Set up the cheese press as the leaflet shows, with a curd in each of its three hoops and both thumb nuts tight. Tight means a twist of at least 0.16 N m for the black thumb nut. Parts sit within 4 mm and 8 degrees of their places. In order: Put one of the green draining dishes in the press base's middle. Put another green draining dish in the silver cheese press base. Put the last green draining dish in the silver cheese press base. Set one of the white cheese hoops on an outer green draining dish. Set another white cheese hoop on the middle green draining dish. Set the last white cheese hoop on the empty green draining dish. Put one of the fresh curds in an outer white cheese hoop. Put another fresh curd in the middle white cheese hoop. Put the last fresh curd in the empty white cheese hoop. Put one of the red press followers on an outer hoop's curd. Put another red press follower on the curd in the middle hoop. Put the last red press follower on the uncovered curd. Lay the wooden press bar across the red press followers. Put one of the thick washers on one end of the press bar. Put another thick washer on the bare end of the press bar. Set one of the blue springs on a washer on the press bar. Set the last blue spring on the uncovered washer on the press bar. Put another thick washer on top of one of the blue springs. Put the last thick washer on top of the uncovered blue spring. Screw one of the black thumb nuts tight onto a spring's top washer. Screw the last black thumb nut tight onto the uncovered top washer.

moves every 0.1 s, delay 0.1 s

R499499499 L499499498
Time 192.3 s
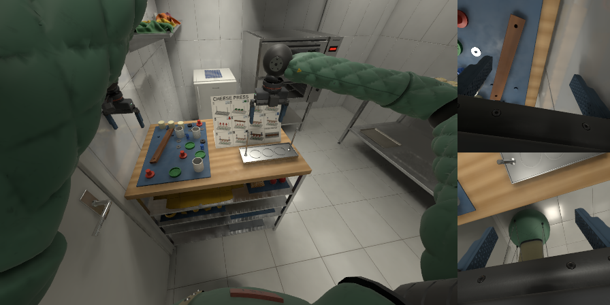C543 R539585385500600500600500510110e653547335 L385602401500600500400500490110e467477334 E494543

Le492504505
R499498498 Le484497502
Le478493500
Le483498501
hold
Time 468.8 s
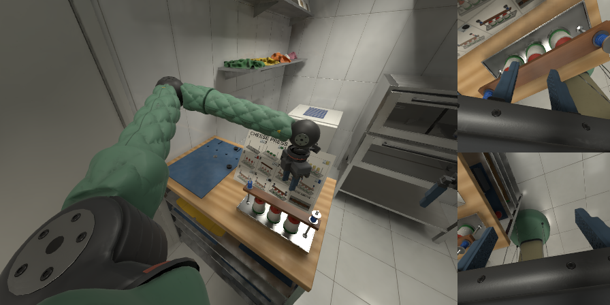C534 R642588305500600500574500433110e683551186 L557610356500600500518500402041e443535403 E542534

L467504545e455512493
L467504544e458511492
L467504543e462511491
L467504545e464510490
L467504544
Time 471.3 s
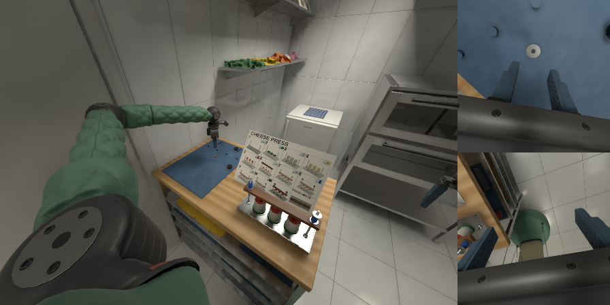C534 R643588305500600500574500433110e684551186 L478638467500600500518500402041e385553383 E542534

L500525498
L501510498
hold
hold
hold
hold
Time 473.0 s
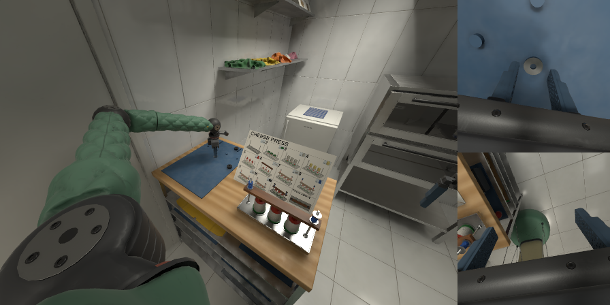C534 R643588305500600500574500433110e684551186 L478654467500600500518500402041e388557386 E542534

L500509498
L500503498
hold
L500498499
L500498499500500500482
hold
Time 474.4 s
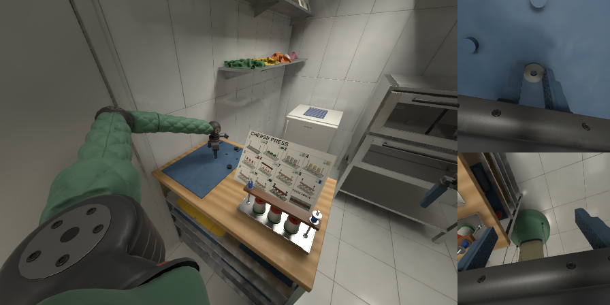C534 R643588305500600500574500433110e684551186 L478658467500600500518500402028e389557386 E542534

L510472475
L517473461
L522473455
L522475454e499495498
L521477454e500494499
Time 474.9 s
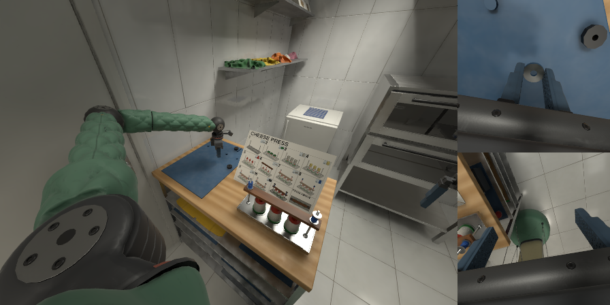C534 R643588305500600500574500433110e684551186 L485644451500600501518501402028e383556383 E542534

L522476454
L521475454
L521475455
L521475454
L522475453
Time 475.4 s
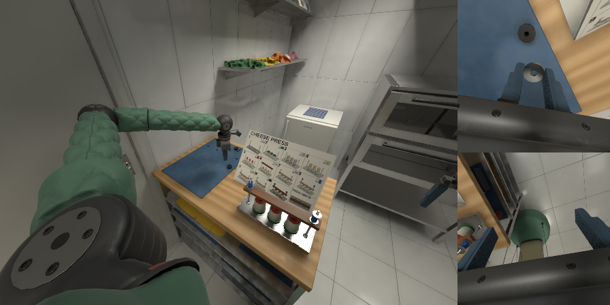C534 R643588305500600500574500433110e684551186 L497632427500600500518500402028e380554381 E542534

L521476454e511493507
L521476454e512491508
L522476454
L522476454
L522475454
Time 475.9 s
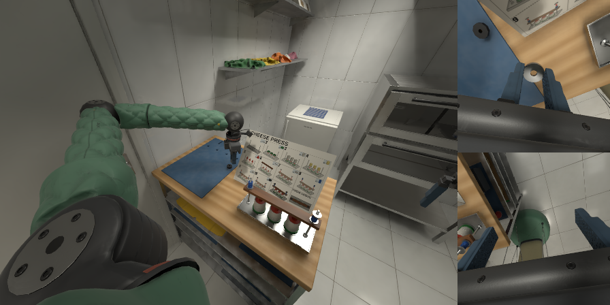C534 R643587305500600500574500433110e683551186 L508620404500600500518500402028e383551382 E542534

L521476454
L521476455e525488514
L521476454e527485514
L521476455e530485515
L519478457e530486514
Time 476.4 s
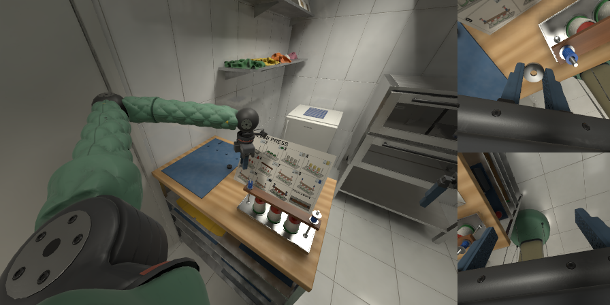C534 R643587305500600500574500433110e683551187 L519608380500600500518500402028e392545388 E542534

L515482467
L509489478
L505493489
hold
hold
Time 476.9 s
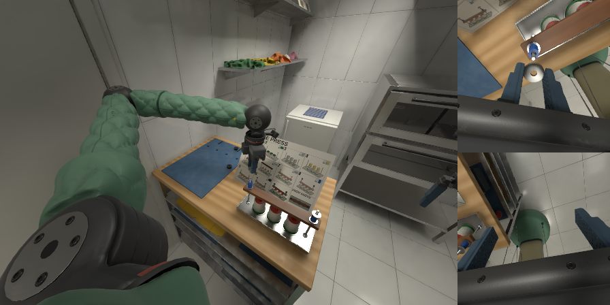C534 R643588305500600500574500433110e683551187 L524602368500600500518500402028e400541392 E542534

hold
hold
L500498499
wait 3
L500512498
L500524498
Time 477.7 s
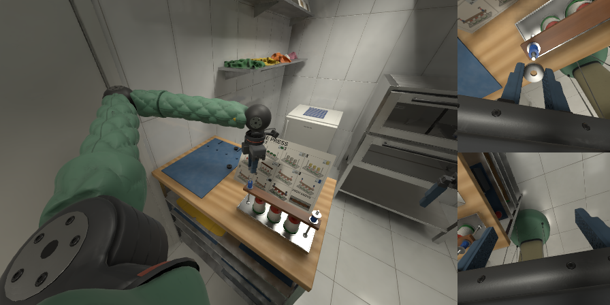C534 R643588305500600500574500433110e683551187 L525602368500600500518500402028e400541392 E542534

L499526498
L499519499
L500512499
L500506498
L500504498
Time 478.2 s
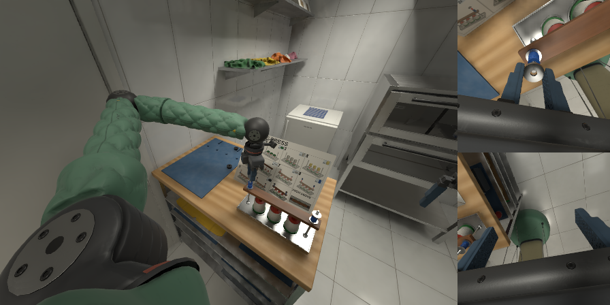C534 R643588305500600500574500433110e683551186 L524613368500600500518500402028e401545392 E542534

L500505498
L500506499
L500507499
L500508499e507499503
L500507499
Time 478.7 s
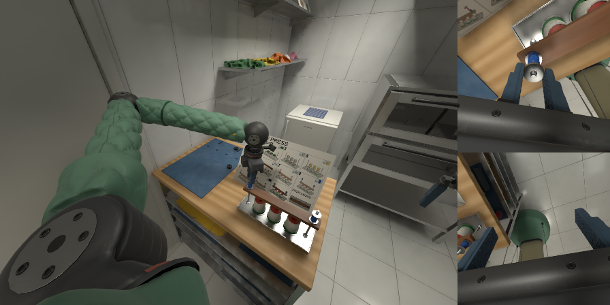C534 R643588305500600500574500433110e683551187 L525617368500600500518500402027e402546393 E542534

L500504499
hold
L499498498
hold
hold
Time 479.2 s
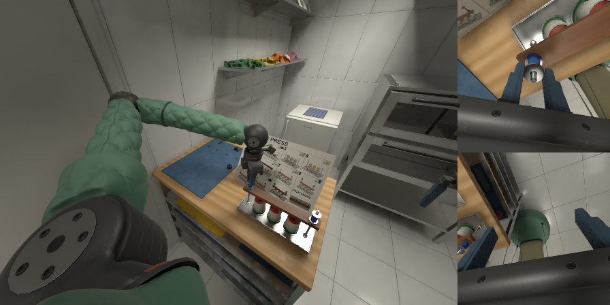C534 R643588305500600500574500433110e683551187 L524619368500600500518500402027e402546393 E542534

hold
L500499499500500500511
hold
hold
L500498498
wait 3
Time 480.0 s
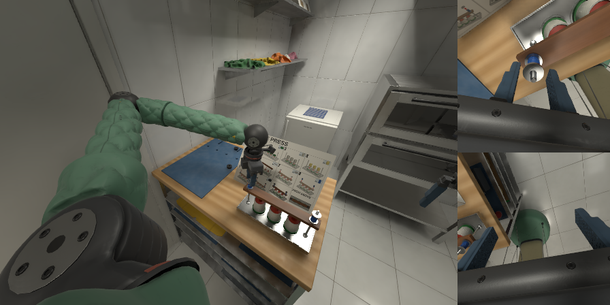C534 R643588305500600500574500433110e683551187 L524619368500600500518500402038e402546393 E542534

hold
L500486499
L499473503500500500507
L494469516
L489476530
L485489542
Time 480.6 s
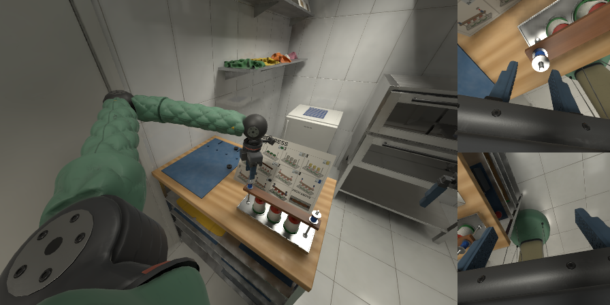C534 R642588305500600500574500433110e683551187 L523610373500600500518500402045e399544392 E542534

L483502549e486504493
L482509550
L483508550501500500500
L484508548
L484507548
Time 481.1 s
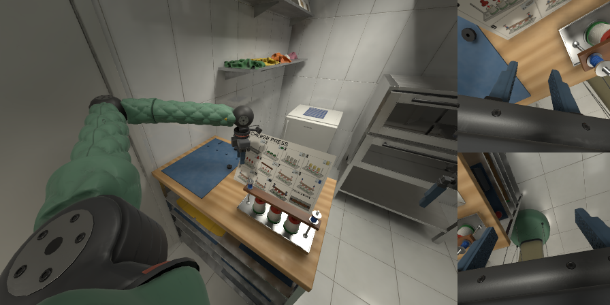C534 R643588305500600500574500433110e683551186 L514612399500600499518499402045e389548386 E542534

L483508549
L483509548e502499501
L484512548
L485516545
L487528538
